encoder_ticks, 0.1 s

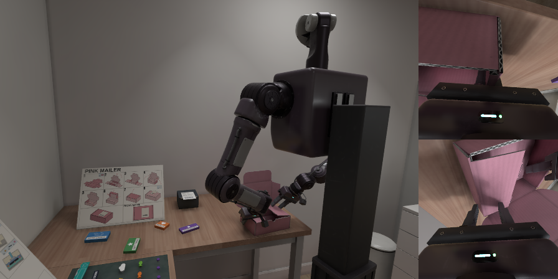R joints 20 60 -90 109 15 -26 97, 337 -148 81, 51 36 -78, 8 88 46, 45. L joints 5 25 -76 88 34 -48 44, 355 44 23, 56 -5 -83, 9 100 0, 9. Torso joints 931. Base. Camera -472 677 602, 88 -45 -15, -45 -89 2
2272,2736,1022,3286,2214,1752,3153,45,2106,2337,1179,3047,2437,1502,2551,9,931,0,0,2048

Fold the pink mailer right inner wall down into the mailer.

2268,2698,1013,3290,2252,1630,3075,45,2107,2335,1172,3043,2447,1509,2550,7,931,0,0,2048
